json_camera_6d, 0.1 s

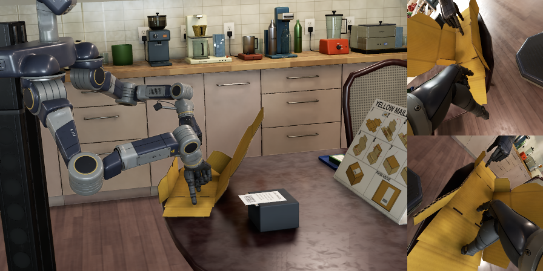R -22 186 1768, 15 96 23, 10 -24 96, 71, tips 16 -12 122, 15 104 124, 6 44 74, -10 40 66, -21 39 60. L -64 69 2108, 0 92 40, -28 -38 88, 72, tips 15 12 123, 16 -105 124, 6 -43 74, -10 -40 66, -21 -39 60. Base. Camera 1368, -4 -97 -24
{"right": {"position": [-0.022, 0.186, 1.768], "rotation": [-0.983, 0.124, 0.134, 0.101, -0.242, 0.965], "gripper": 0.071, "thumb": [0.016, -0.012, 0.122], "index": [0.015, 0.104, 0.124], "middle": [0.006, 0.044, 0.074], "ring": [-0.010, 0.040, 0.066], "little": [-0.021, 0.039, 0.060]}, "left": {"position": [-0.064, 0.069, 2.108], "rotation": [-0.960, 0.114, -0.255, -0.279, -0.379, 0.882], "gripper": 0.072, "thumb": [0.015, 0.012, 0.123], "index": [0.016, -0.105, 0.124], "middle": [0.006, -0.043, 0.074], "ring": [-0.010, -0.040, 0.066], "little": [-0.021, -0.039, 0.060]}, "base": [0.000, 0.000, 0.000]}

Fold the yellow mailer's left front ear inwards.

{"right": {"position": [-0.022, 0.201, 1.770], "rotation": [-0.986, 0.119, 0.120, 0.093, -0.210, 0.973], "gripper": 0.056, "thumb": [0.013, -0.008, 0.122], "index": [0.019, 0.092, 0.127], "middle": [0.006, 0.044, 0.074], "ring": [-0.010, 0.040, 0.066], "little": [-0.021, 0.039, 0.060]}, "left": {"position": [-0.106, 0.069, 2.131], "rotation": [-0.965, 0.140, -0.222, -0.260, -0.389, 0.884], "gripper": 0.072, "thumb": [0.015, 0.012, 0.123], "index": [0.016, -0.106, 0.123], "middle": [0.006, -0.043, 0.074], "ring": [-0.010, -0.040, 0.066], "little": [-0.021, -0.039, 0.059]}, "base": [0.000, 0.000, 0.000]}
